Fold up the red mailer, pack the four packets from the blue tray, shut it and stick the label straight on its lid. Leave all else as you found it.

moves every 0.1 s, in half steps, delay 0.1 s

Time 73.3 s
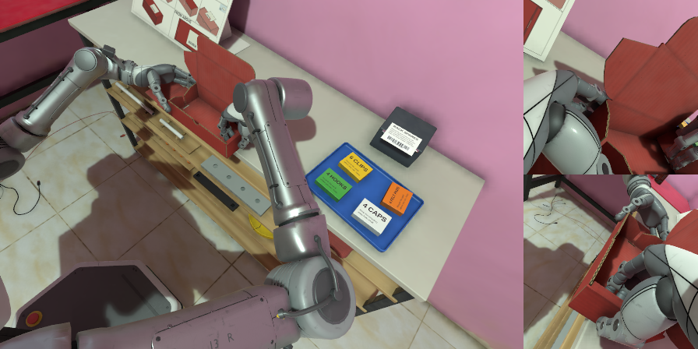C558 R495645369500600500423500564025t517539634i526581635m507581635r489544567e523606269 L456642403571527436434495425104t509508633i527385634m508388634r490387632e346654354

Rt500508498i500497500m500497500r500500499 L505500497i499502501m500498500r500498498
R501508496t500509497m500497500 L507500495t500501500i499497498m500495499r500494497
Rt500510497i500497500m500496500 L507500493i498497499m499496500
Rt500512496i500497499m500496499 Li497500499m499498500r499497499
Rt500513496i500496499m500496499 L505498497t500499500i497503501m499500501r499501500
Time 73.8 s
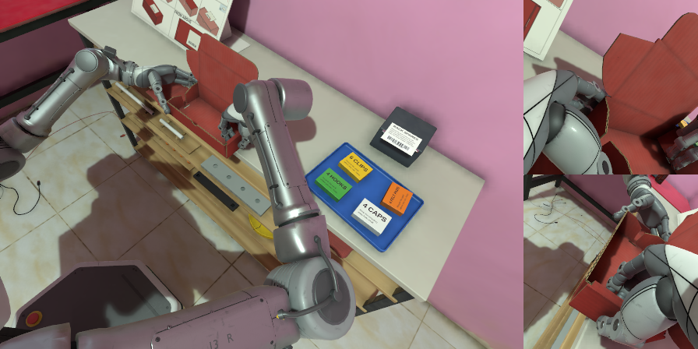C558 R495645369501600500423500564021t517540633i526579635m507578635r489545565e523606269 L457642403571528436434495425104t508513632i527382632m508384633r490382629e346654353

R499506496t500514495m500496499 Lt500499500i498505501m499501500r499502501
R499504496t500515495i499497500m499495499r500500499 Li499504501r500503501
R499502496t500517494i499496500 Li499505501m499501500r500502501
R498500498t500518494m500495499 Lt500497500i500502500r500501501
R498498498t500518493i500495499m500495499r500500499 Lt500493501i500503501m500502500r500504502
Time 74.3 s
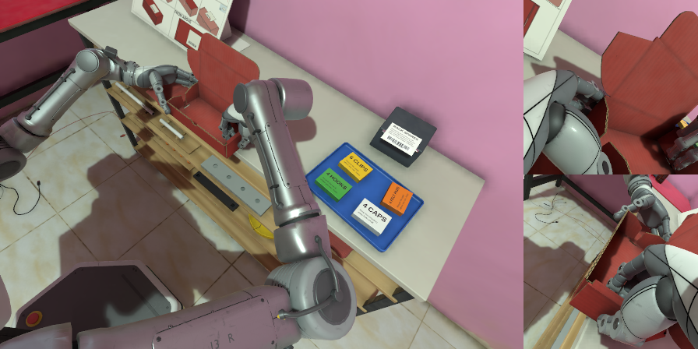C558 R495645369501600500423501564016t517543633i525575635m506574634r489546564e523606269 L457642403571528436434496425104t508514631i524385633m506385634r489384630e347654353

Rt500519493i500495499m500494499 Lt500488503i501505502m500503501r500505502
Rt500520492i500494498m500494498r500500499 Lt500485503i500509503m500504501
Rt500521492i499494499m500493498r500500499 Lt499486503i500510503m500504501r500501500
Rt500522491i499494499 L501498496t499488502i499507502r500503501
Rt500523490i499493499m500493498r500500499 Lt499491502i500504502r500503501
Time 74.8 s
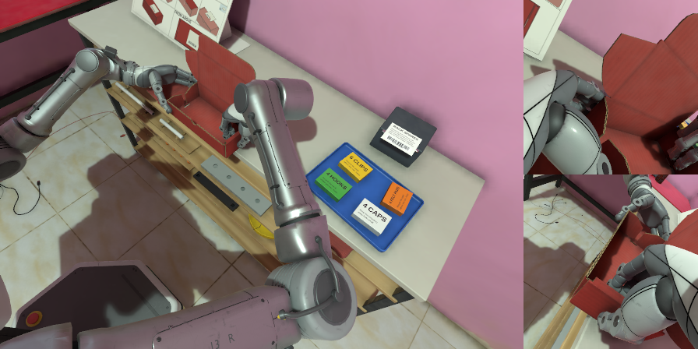C558 R495645368501600500423501564011t518545633i525572634m507572634r489546563e523606269 L457642403571527436434496425104t509509632i525387633m506387635r489386631e347654353

Rt500525489i500492498m500492497r500500499 Lt499492501
R496500499t500525488m499491497r500500498 Lt498493501i500504501m500502500
Rt500526488i499492498 Lt498495501i500504501m500501500
Rt500527487i499491497 Lt498498501i500503501m500500499r500502500
Rt500527487 Lt498499501i500501501
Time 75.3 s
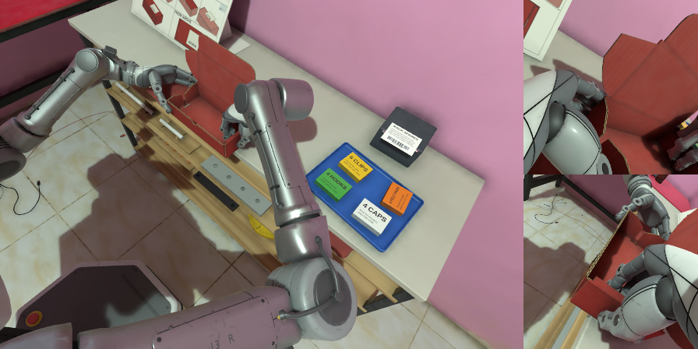C558 R495645368500600500423501564009t518546633i525571634m506571634r489547561e523606269 L457642403571527436434496425104t509510632i525386633m507387634r489386631e346654353

Rt500527487r500500499 Lt499499500i499500500m500499500r500501500
R498502500t500527487 Lt499498500r500499500
R498504500t500526487i499492498 Lt499498500
R498506498t499526488 Lt499497501i500503501m500501501r500501500
Rt499526488m500491497 Lt499495501i500504501m500502500r500502501
R498508498t499526488 Lt499495501
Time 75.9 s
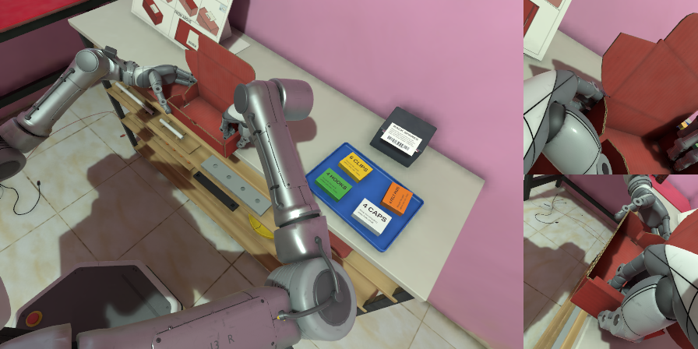C558 R495645368501600500423501564008t518546633i526571634m506571634r489547561e523606269 L457642403571528436434496425104t509512632i524384633m507386634r489385631e347654353

Rt499526487 Lt499496501
R498506498t499526487 Lt498496501r500503501
Rt498526487 Lt498493502i500504502m500503501r500504501
R498504498t498526487 Lt498493502m500502501
R498502498t498526487 Lt498493502r500503500
R498500498t498526487 Lt498495501i500504501m500501500r500502500
R500496498t498525487 Lt498496501i500503501m500500499r500501500
Rt498525487 Lt499497500i500501500
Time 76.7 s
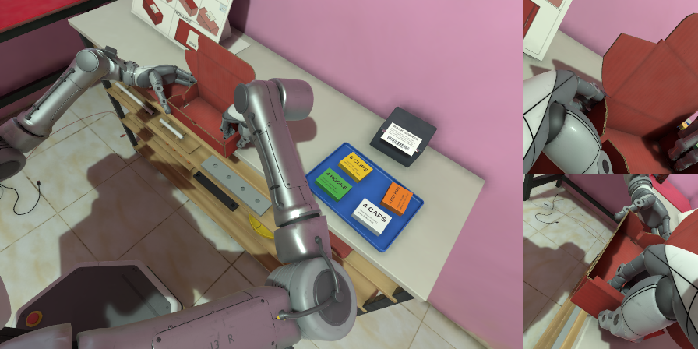C558 R495645368501600500423501564008t518547633i526571634m507571634r489547561e523606269 L457642403571527436434496425104t508512632i525385633m507387635r489386631e347654353

Rt497525488m500491496 Lt499498500
Rt497525488 Lt499498500
Rt497524488 Lt499497501i500503501m500501501
Rt496523489 Lt498493502i500504502m500502501
R496500499500502500500t495519491i499494498m499493497 Lt498492502
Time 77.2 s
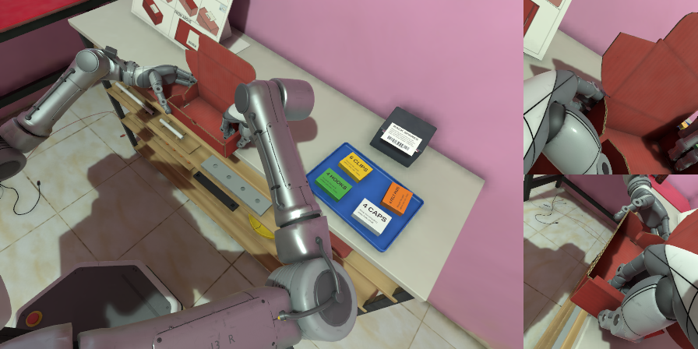C558 R495645368500600500423500564008t518547633i526571634m507571634r489547561e523606268 L457642403571527436434495425104t509512632i525385633m507386634r489386631e347654353

R492504501500504500500t495516493i499495499m499495498 Lt498494501
R492508501t494515494i499496499m500496498 Lt498496501i500504501m500501500
R492510499502504502500t494514494i500497499 Lt498498500i500503501m500500501
R494514499t494514494i500498499m500497499 Lt499498500r500501500
R494516499t494514494i500499499m500498499 Lt499498500
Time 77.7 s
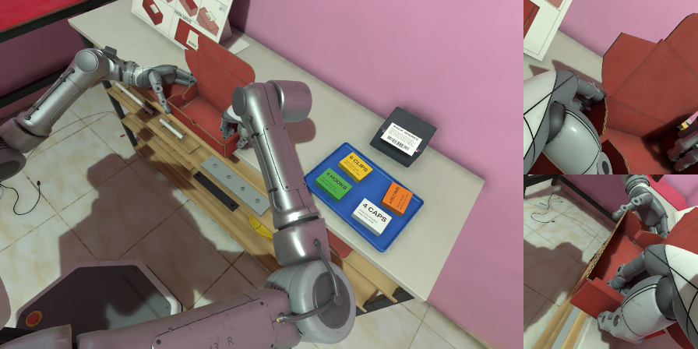C558 R495645368500600501425500566009t518545633i526570634m507570634r489547560e523606268 L457642403572528436434496425104t508512632i525384633m507386635r489386631e347654353

Rt494514495 Lt499499500i499502500m500500499
R496518499t501516495i499498500m499497499 Lt499499500r500499500
Rt501516494 Lt499500500
R496518497t501516494 Lt499497501i500502501r500501500
Rt501516494 Lt499493502i500505502m500502501
Rt501516494 Lt499491502m500503501
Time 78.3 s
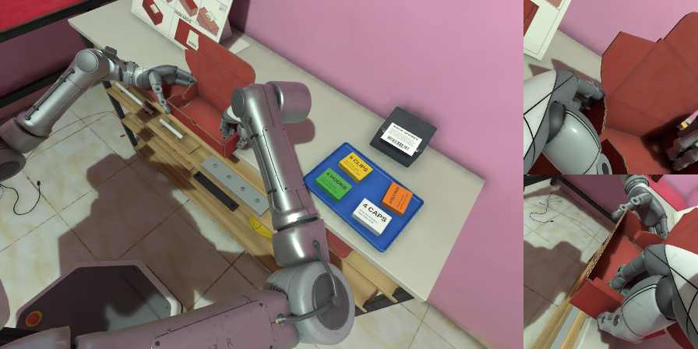C558 R495645369501600501425500566009t518544634i525570634m506570634r489547559e523607268 L457642402572527436434496425104t509512632i524384633m507386634r489385631e347654353

Rt501516494 Lt499492502
Rt501516494 Lt499487503i500508503m500504501
Rt501515494 L498498498t499484503i500510503m500505501r500502501
Rt501515494 Lt499483503
R496516497t501515494 L499500496t499484503i499511503r500503501
Rt501515494 Lt498484502r500504501
Rt501515494 Lt498488502i499510503m500506500r500505501
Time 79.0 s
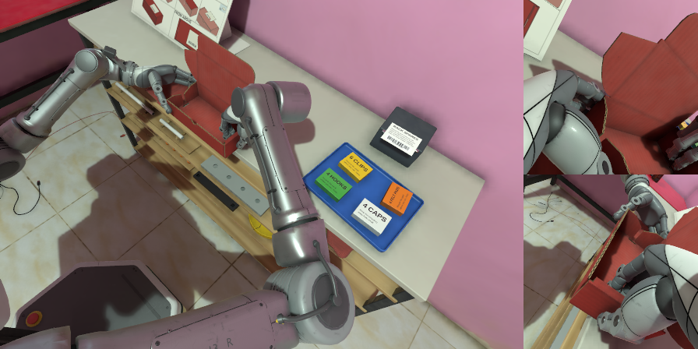C558 R495645369501600501424500566009t518544634i525570634m506569634r489547559e523607268 L457642402572527436434496425104t509507633i525386633m507387635r489386631e346654353

R496518497t501516494 Lt497489501
R496520497t501516494 Lt497489502r500505501
R496526497t501516494 Lt497489502
R496532497t501516494 Lt497488502m500504501
R496538497t501516494 Lt497487502
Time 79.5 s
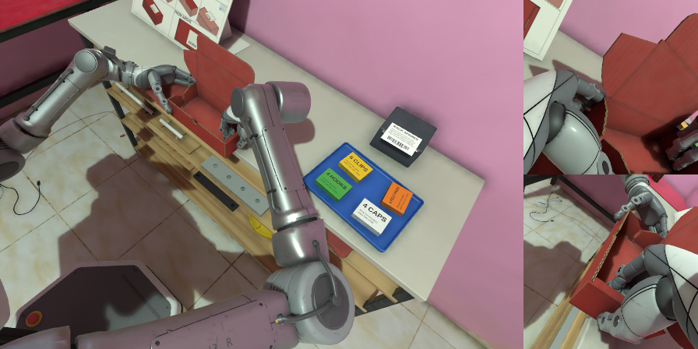C558 R495645369501600502424500565009t517544634i525569634m506569634r489547559e523607268 L457642402572527436434496425103t509507633i524387634m507389635r489388631e346654353

R496542497t501516494 Lt497487502
R497546495t502517494 Lt496488501
R499546496t502517494 Lt496488501
R499546494493502505500t502518494 Lt496488501
R499544494t502518494 Lt496488501r500505501
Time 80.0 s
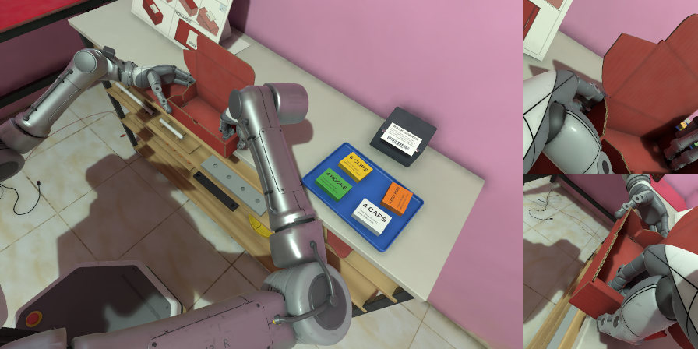C558 R494646369502600503424500565011t517541634i525569634m506568633r489547558e522608268 L457642402572527436435496425103t509507633i524387634m507388635r489388631e347654353

Rt502518494 Lt495489501i500509502
Rt502519494 Lt495489501
Rt502519493 Lt495489501
Rt502519493 Lt495488501
Rt502517494r500500502 Lt495488501
R499532494t501508498r500500501 Lt494489501m500505500
R497518493493500507500t500499500m500501500 Lt494489501
R497504493i500501500 Lt494489501
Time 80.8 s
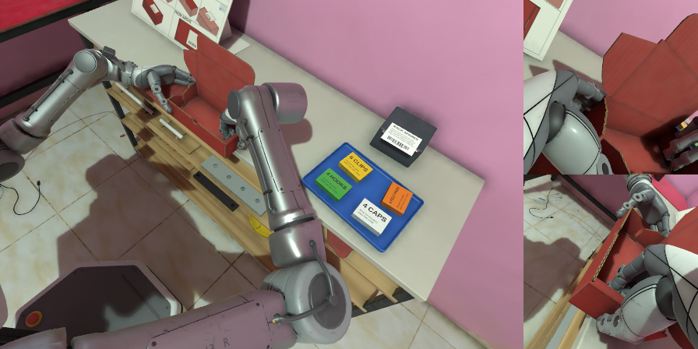C558 R494646369503600503424501565011t517541635i525569634m506568633r489547557e522607268 L457642402572527436435496424102t509506633i525388634m507388635r489388631e347654353

R497490493 Lt494488501
R497480495497500506500t500500499i500502500m500501500 Lt494488501i500507502
R496470497t500499500i500502500m500502500 Lt493488501
R496468497t499495499i500506500m500507500r500499501 Lt493488501
R498470498500500500500t498487499i500511501m500513501r500498505 Lt493488501
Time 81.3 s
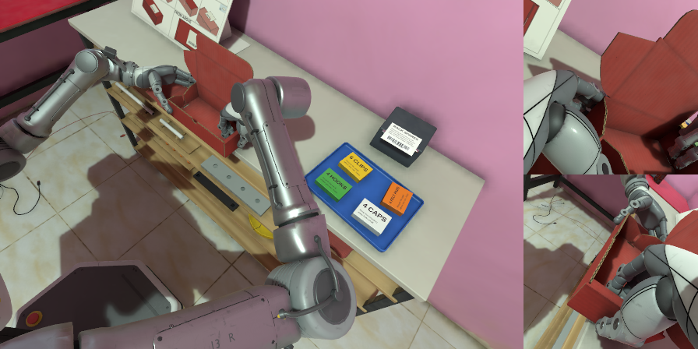C558 R494643369500600500424500565017t516537635i525571634m506571633r489547558e523605269 L457642402571527436434496425102t509507633i524388634m507389635r489388631e346654353

R500474500t497480498i501514501m500514501r500499507 Lt493488501r501505501
R500476500t498484499i501513501m500512501r500499508 Lt493488501
R498482498t499492500m501506501r500499506 Lt493488501
Ri500503500m501501500r500499505 Lt492488501i500506502r500505501
Ri500499500m500499500r500499504 Lt492488501
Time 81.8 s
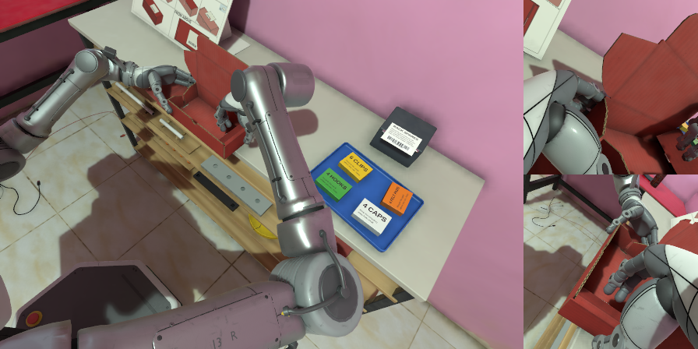C558 R494636369500600500424500565053t513518634i526588635m506587635r489544567e524602270 L457642402571527436434496425102t509507633i525388634m507389635r489388631e346654353

Rt500501500i500498500m500498500 Lt492488501
Ri500497500m500497501 Lt492488501m500504500
Ri500497500 Lt492488501
Ri500497500m500497500 Lt492488501
R500500498i500497500 Lt492488501m500503501
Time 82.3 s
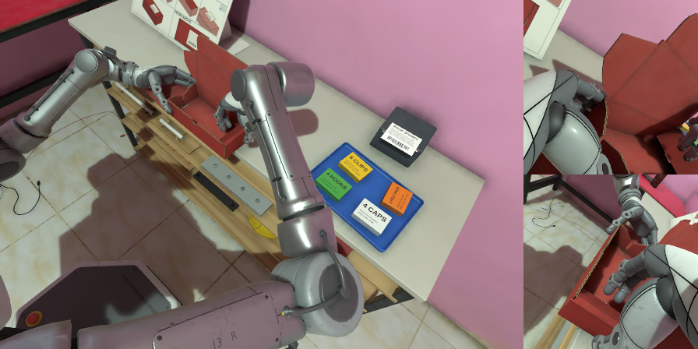C558 R494636369500600500424500564050t513519634i526586635m507584636r489543571e524602270 L457642402571527436434496425102t509507633i525388634m507389635r489389631e346654353

Lt492488501
Lt492488501
Lt492488501
Lt491488501
R496502499t500502500i500498500m500498500 Lt491488501
R490506500497502495500t501504500i500495500m500495500 Lt491488501
R486512502495504493500 Lt491488501
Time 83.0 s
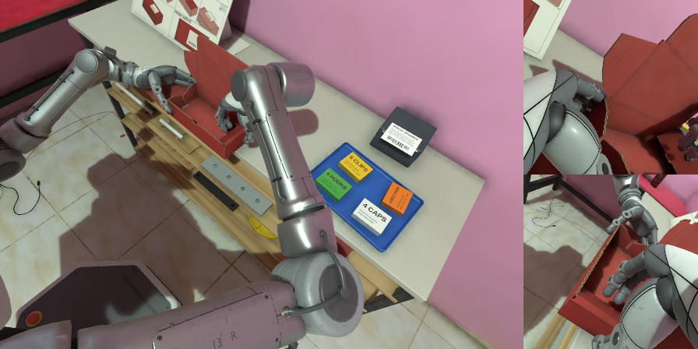C558 R493637369500600500424500564047t513519634i526583635m507582635r489543571e524602270 L457642402572527436434496425103t509507633i525388634m507389636r489389631e346654353

R488514502493502491500t501504500i500495500m500495500 Lt491487501
R491518503491502491500t501503500i500495500m500495500 Lt491487501
R496522501490500488500t500503500i500495500m500495500 Lt491487501
R498524498490500488500t501503500i500495500m500501500 Lt491488501
R501520496492500489500t501503500i500495500 Lt491488501m501503500
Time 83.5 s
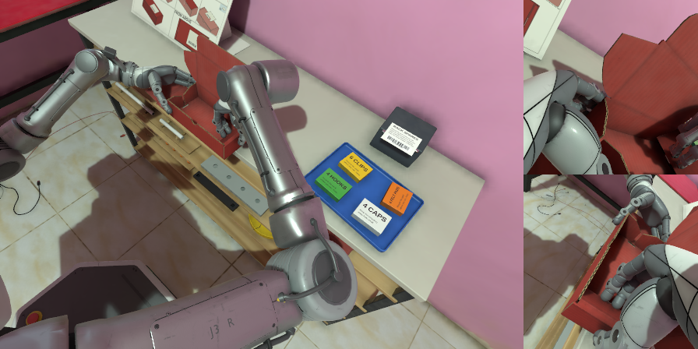C558 R491641370508599492425511565034t514525634i526575635m507575635r489543571e522602274 L457642402572527436434496425103t509507633i525388634m507389636r489389631e346654353

R503512494495500491500t501504500i500501500 Lt491488501
R505508495497500493500i500502500 Lt491487501
R505506495497500495500t501504500i500502500 Lt491487501m500503500
Lt491487501
R501500496t501503500 Lt490488501i500506502
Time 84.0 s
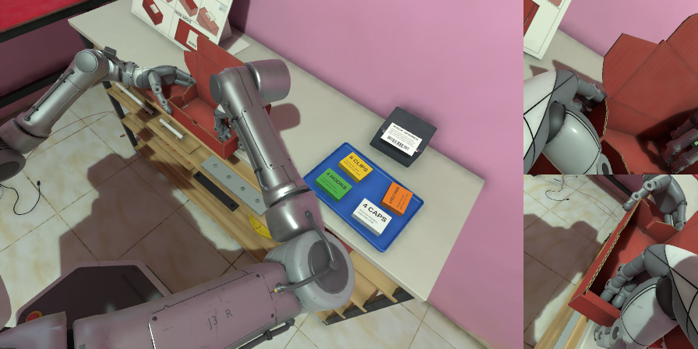C558 R493645369515598487426520565030t515529634i526574635m507577635r489543571e522601276 L457642402571527436434496425103t509507633i525388634m508390635r489389631e346654353

Rt500503500 Lt490488501
R501500496 Lt490488501
R501500496502500502500t500502500 Lt490487501
R501498496505500507500t500502500 Lt490487501
R503496494514500516500t500502500 Lt490487501
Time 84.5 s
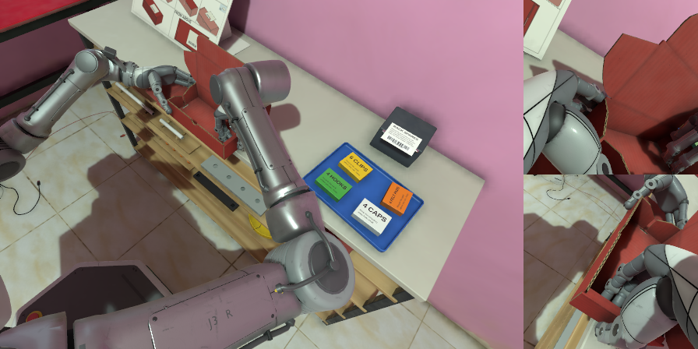C558 R493645368515598487426520565026t516533634i526574635m507577635r489543571e522602276 L457642402572527436434496425103t509508633i525388634m507390635r489389632e346654353

R507496493521500523500t500502500 Lt490487501
R510496489526500530500t500502500 Lt490487501i500506501
R510496489528500531500t500502500 Lt490487501
R507498493522500526500t500503500 Lt490487501
R503498496515500519500 Lt490487501i499504501
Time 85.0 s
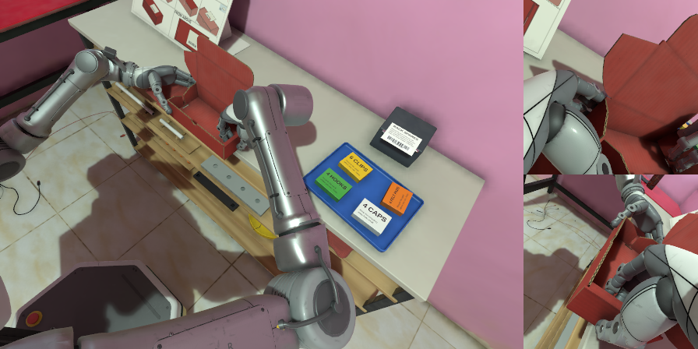C558 R493644368494600506425492565024t516536634i526575636m507577635r489544571e523609265 L457642402571527436434495425102t509508633i525389634m507390635r489389632e346654353

R500498498t500502500 Lt490487501r500505501
Rt500500499 Lt490487501
Rt501511496i499492498m500494498r500500498 Lt490487501
Rt502522491i498486496m499488496r500500497 Lt490487501
Rt503527488i498484495m499486495r500500497 Lt490487501
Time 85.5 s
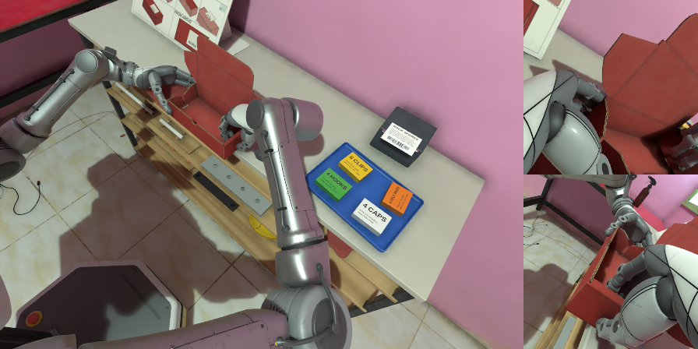C558 R494644368486598512426481564021t517538633i526574636m507576635r489543571e522612261 L457642402571527436434496425102t509508633i525389634m507390635r489389632e346654353

R498498498t502524489r500500497 Lt490487501
Rt501522490i499492498m500495499r500500497 Lt490487501i501504502r501505501
Rt501522490 Lt490487501
Rt501522490i499492498m500495499r500501497 Lt491489501r501504501
R494498501496502497500t501522490i499491497m500494498r500501497 Lt496495501i500503501m500501500r500502501
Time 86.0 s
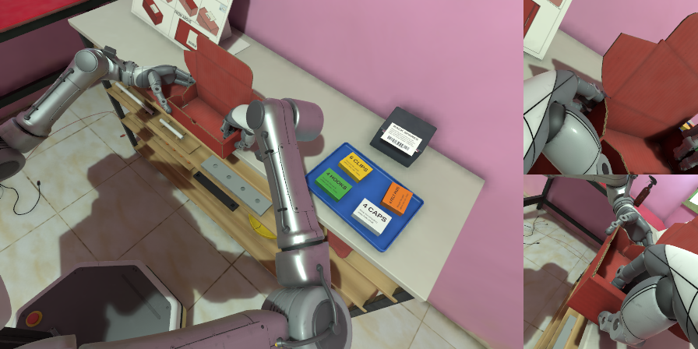C558 R494644367486598512426482564004t518545631i525566634m506566632r489544566e522612261 L457642402571527435434495425103t509508633i525387634m507390635r490389632e346654353

R491500503489502490500t501522490i499490497m500493497 L503498496t500500501i499502500m499500500r499500500
R490500502488500486500t501523490r500501497 Lt500500501i499501500m500499500r499499500
R490502502488500484500t501523490r500501497 Lt500499500i499500500
R492504501490502486500t500523489 L503498496t500498500i500499500m500498500r500499500
R492506501491502491500t500524489r500501498 Lt500499500i500499500m500497499r500498499
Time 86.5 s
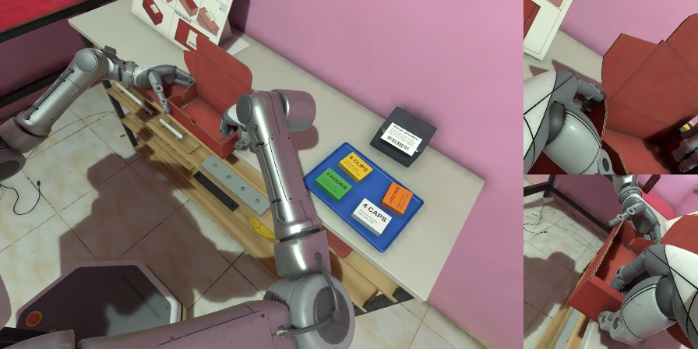C558 R493645367495600505425493566004t518545632i525565634m507565632r489546562e523609265 L457642403571528436434495425104t508512632i524386634m507389635r489388632e346654353

R494508501493500493500t500524489 Lt499504499i500496499m500494498r500495497
R496510501493498493500t500524489 Lt500503499i501498499m500496498r500495497
R496512499495500495500t500524489 Li501500500m500499499r500497499
R496514499496500497500t500524489 Lt500499500i501503501m499501500
Rt500524489 L500500500t500498500i500503501m499501501r500502501
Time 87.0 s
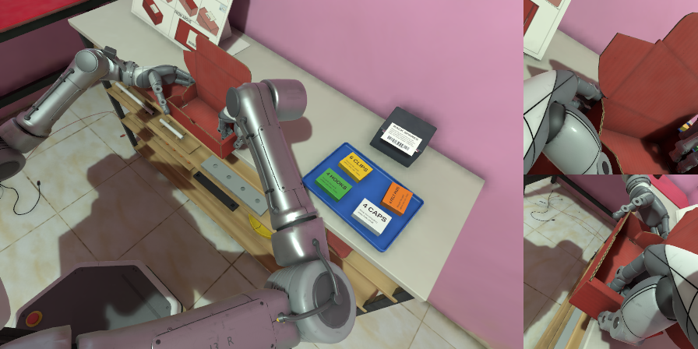C558 R493645368502600499426502567003t518545632i525565634m507565631r489547560e523606268 L457642402571527436434496425104t508514631i525382633m507384633r489383629e347654353

Rt500524489i499492498 Lt500498501i500504502r500502501
Rt499524489 Lt500499500r500501500
Rt499524489 Lt500496501i500504501r500503502
Rt499524489 Lt500494501r500506501
Rt499524489 Lt500496501
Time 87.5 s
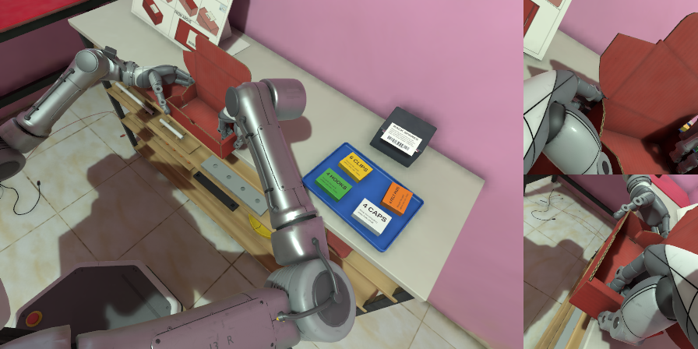C558 R493645368502600499425503567003t518545632i525565634m507565631r489547560e523606268 L457642402571528436434496425104t508513631i525384634m506385634r489385630e347654353

Rt499524489 Lt500496501i500502501m500501500
R494520499t499524489 Lt499496501i500502501m500502500
R494528497500500502500t499524489 Lt499496501
R494534497t502524488i498490496m500494499 Lt499497501m500501500
R494538497500500502500t502524488 Lt499498501
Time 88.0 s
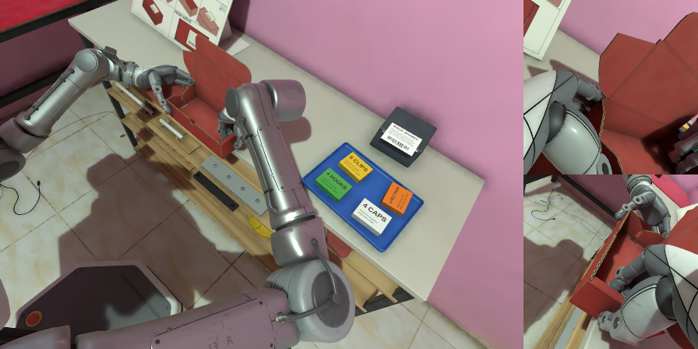C558 R493645368502600499425502567003t518545632i525565634m507565631r489547559e523607268 L457642402571527436434496425104t509511632i525385634m506386634r489389631e347654353

R494542497500502502500t502525488 Lt499499501i500502501m500499500
R494546497t503526488
R495548495497500504500t503526488 Lt500498500i500502501
Rt503526488r500500502 Li499504501
R495548495t503527488
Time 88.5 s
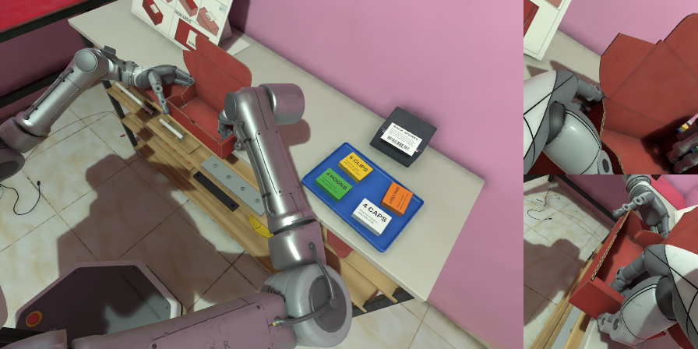C558 R493646368502600502425500567004t517543633i525563633m507563631r489547558e522608267 L457642402571527436434496425104t508515631i525382633m506386634r489389631e347653353

Rt503527488 Lt500499500i499503501m500499500
R502502502500500500500t503527488
Rt503527488
R500504502t503526488i499491497m499495498 L500498500
Rt503525488
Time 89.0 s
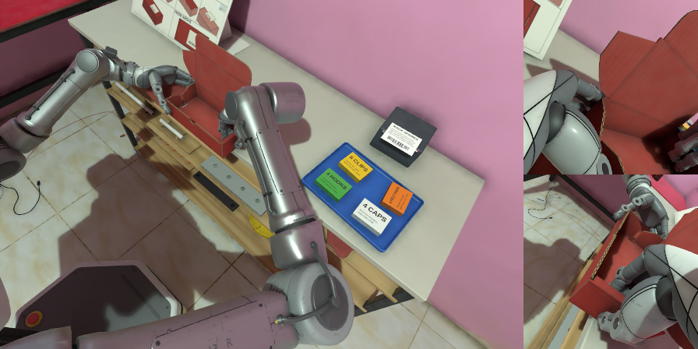C558 R493646369503600503425500566004t518544633i525564633m507564632r489547559e523608268 L457643403571528436434495425104t508512632i525384633m506385634r489389631e347654353

Rt502525489i499490497
Rt502521491i499491497m500495498
R496502497t501509497i499496499m500498499 Lt499498501
Rt500500499i500501500m501500500 Lt499498501
R498498498t500499500m500501500 Lt499498501
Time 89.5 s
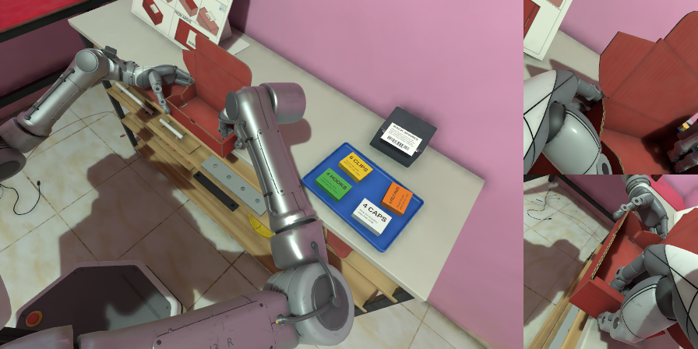C558 R493646369502600503425500566004t518544633i525564634m506564632r489547560e523608267 L457642403571528436434496425104t508513631i525384633m506385634r489389631e346654353

R498494498i500501500m500501500 Lt500497501
R498486498t500501500i500501500m500502500 Lt500497501
R498478500t500500499i500502500m500502500
R500472500498500502500t499494499i500507500m500508501r500499502
R500466500t498485500i500514501m500513502r500498505
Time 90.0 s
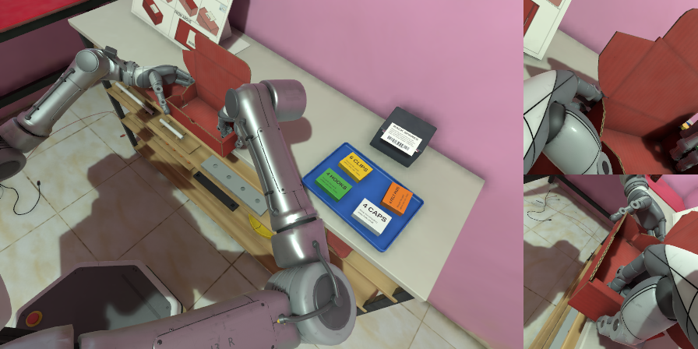C558 R493643369502600502425500566011t517539634i525567634m507567632r489547560e523606267 L457642403571527435434495425104t508515631i524384633m506385634r489389631e346654353

R500460502498500502500t497479499i500520500m500516502r500499506
R500456502498500502500t497483500i500519500m500513501r500499506
R498470500t499492500i500508500m500508501r500499505
R498488500t500499501i500499501m500503501r500498504
Ri501496501m500498501r500499503
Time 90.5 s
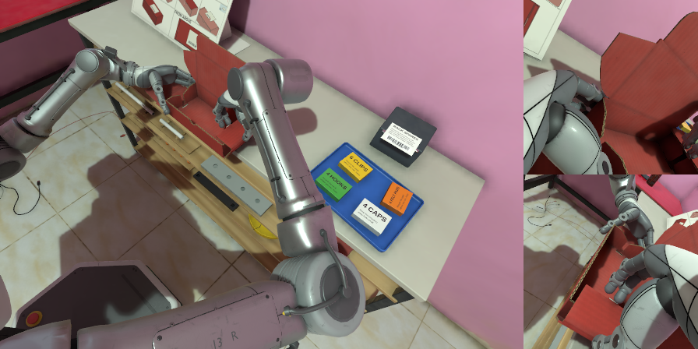C558 R493634369501600500425500566052t513519633i525589634m507585635r489545567e525601270 L457642403571527436434496425104t508515631i525384633m506385634r489389631e347654353

Ri501495500m500496500
Rt500502500i500499500m500499500
R500498498502500502500t500500501m500499500r500500501 Lt500496501i501503501
R506480489517498511500t500501500i500497500m500497500 L498498498t500490503i500505502m500502500
R511460479537496520500t500502500i500498500m500498500 L497498495t500483503i500508502m500504500
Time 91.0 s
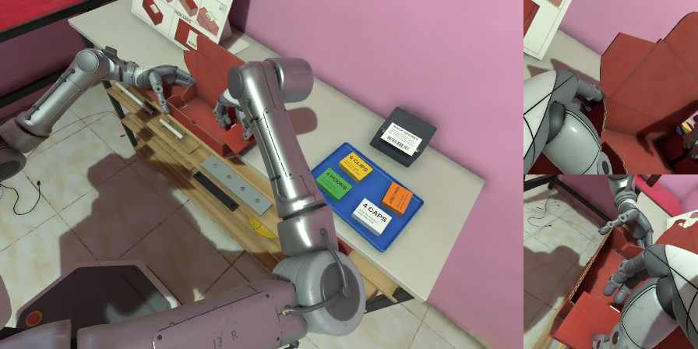C558 R493634369500600501425499566048t514520634i525585635m507584635r489544571e525602270 L457642403571527436434496425104t508515631i525384633m506385634r489389631e347654353

R518462472544496529500t501509499i500495500m500496499r500500498 L495496491t500478504i499511503m500505500r500502501
R525476471543496535500t500501500i500499500m500499500r501500500 L497498493500498500500t500482503r500503501
R531498468541496539500t500499500i500498500 Lt499482503i500514503m500508501r500506501
R537516467538494542500r500500501 L500500500t499482503i500515503
R535528473536494542500 L500498500t499482503i500514503
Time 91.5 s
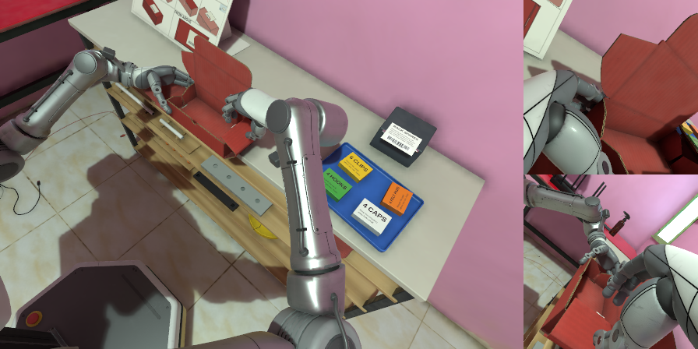C558 R496626365477592532428462558040t514524634i526581635m507580635r489544571e524613251 L457642402572527436435495424102t509507633i525388634m506389634r489389631e346654352

R525536482534496540500t500499500 L502498502t499480503i500510502m500504501
R516538490527496533500 L502498502t499479503
R509536497519496523500 L502498502t499479503i499508502
R495518507507498507500 L502498502t499480503r500505501
R481498517493502493500 Lt499480503
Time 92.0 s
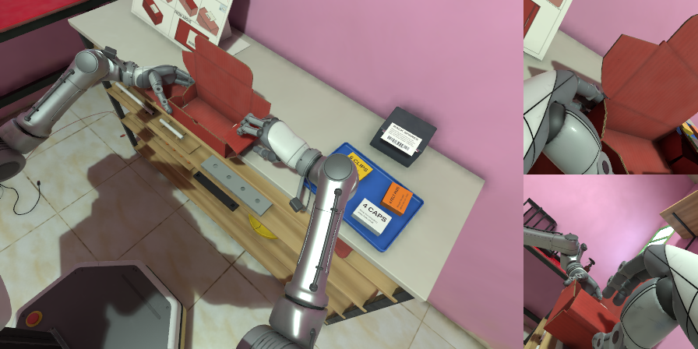C558 R503634361447564555446424536043t514521634i526581635m507581635r489544571e512630247 L457642402572527436435495424101t509508633i525391635m506391635r489390631e346654353

R470486524483502481500 L498498500t498480503i500510502
R464486527480502475500 Lt498480503
R464492527478504474500 Lt498480503
R468498525478504474500 Lt498480503i500508502
R473504520482504475500 Lt498480503
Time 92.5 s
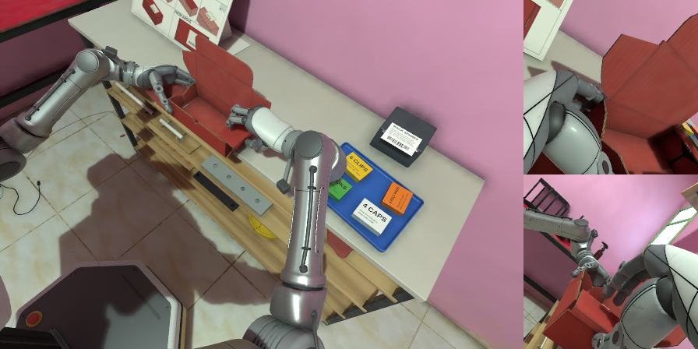C558 R496634367459579546436439547044t514520634i526581635m507581635r489544571e516624251 L457642403572527436435495424101t509508633i525391635m506391635r489390631e347654353

R479506515483504477500 Lt498480503
R487506508486504484500 Lt498480503i500509502
R489508504490502488500t501504500 Lt498480503r500506501
R491512503488502486500t501506500e509480518 Lt498480503
R491512505483502479500 Lt497480503
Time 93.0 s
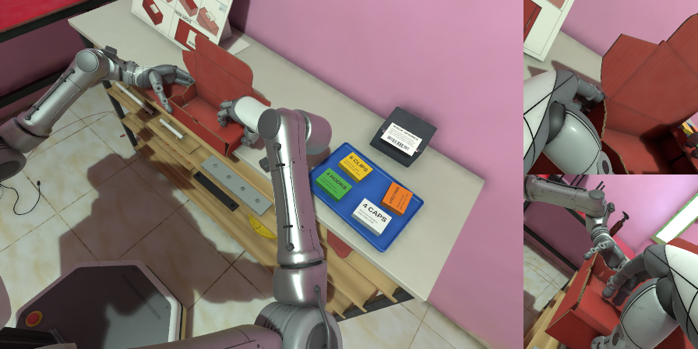C558 R492636371476591534428460557047t513517634i526581635m507581635r489544571e520617256 L457642403572527436435495424101t509508633i525391635m506391635r489390631e347654353

R489516506473504467500t501505500i500499500m500499500 Lt497480503
R487520506462504456500t500507499i500497500m500496499r500500498 Lt497480503
R491514505471504465500t500507499i500496500r500500497 Lt497480503
Rt500505499r500500497 Lt497479503
Rt500503500i500499500r500500497 Lt497479503
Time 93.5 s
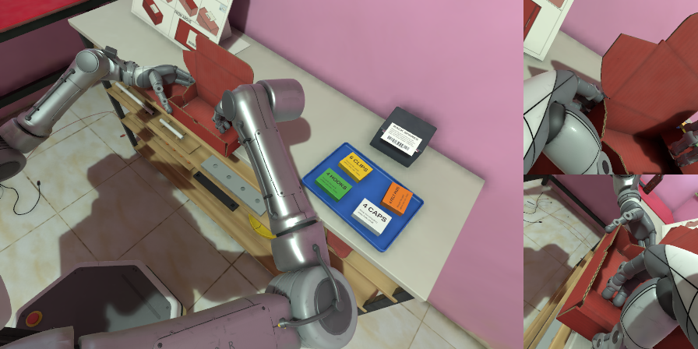C558 R491641372504599511424496565041t514521634i526578635m507578634r489544570e523607267 L457642403572527436435495424103t509509633i525391635m506391635r489390631e347654353

R499500496500500500500t500502500m500499501r500500497 Lt497479503
Rt499501500r500501498 Lt497479503
Rt499501500m500500501 Lt497480503
R500500498498500500500t500502499r500500502 Lt497480503
R500504498488500498500t500512498i499496499m500497499r500500501 Lt497480503i500508502
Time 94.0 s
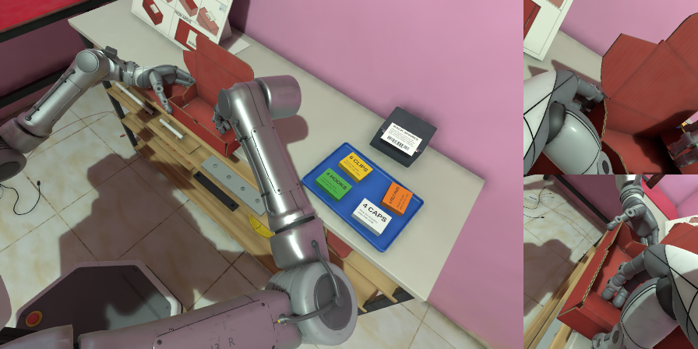C558 R491641371505599510424497565041t514520634i526578635m507577635r489544566e523606267 L457642403572527436435495424103t509509633i525391635m506391635r489390631e347654353

R502510498476498496500t502522495i499490498m500491497r500500499 Lt497480503
R504512499475498494500t503530491i498486496m500486495r500500497 Lt497480503
R505512497479500491500t502526492i499488497m500485495r500500497 Lt497480503
R503512496483500489500t501524493i499486497m499483495r500501497 Lt497480503
R498510498489500490500t500518495i500491499m499492499r500501497 Lt497479503
